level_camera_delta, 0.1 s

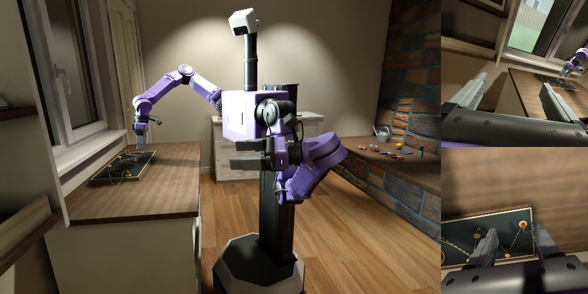R -418 302 1170, -14 99 -2, 9 -1 -100, 60. L 38 182 578, -97 7 21, 20 -15 97, 94. Base. Camera 473, -1 27 96, 100 4 0

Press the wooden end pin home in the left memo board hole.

done
